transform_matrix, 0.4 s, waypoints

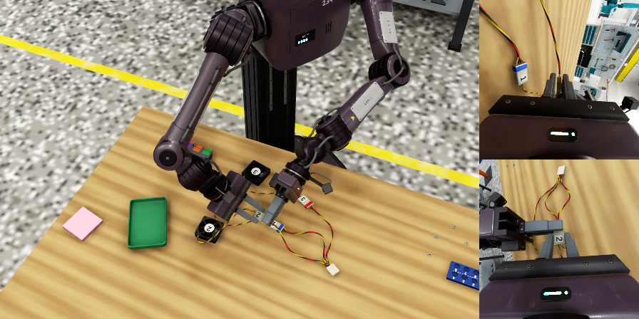R 472 -401 82, 39 54 -75, 35 -84 -42, 22. L 496 -381 68, 35 -84 -43, 23 -37 90, 13. Camera 1191 -795 1308, -56 28 -78, 50 86 -5
right matrix: 0.853 0.349 0.387 0.472 0.097 -0.836 0.540 -0.401 0.512 -0.424 -0.747 0.082; gripper: 0.022
left matrix: 0.910 0.228 0.346 0.496 0.409 -0.365 -0.836 -0.381 -0.065 0.903 -0.426 0.068; gripper: 0.013

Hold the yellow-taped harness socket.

right matrix: 0.847 0.356 0.394 0.469 0.104 -0.839 0.534 -0.403 0.521 -0.411 -0.748 0.082; gripper: 0.000
left matrix: 0.910 0.232 0.344 0.496 0.409 -0.358 -0.839 -0.380 -0.071 0.904 -0.421 0.068; gripper: 0.000
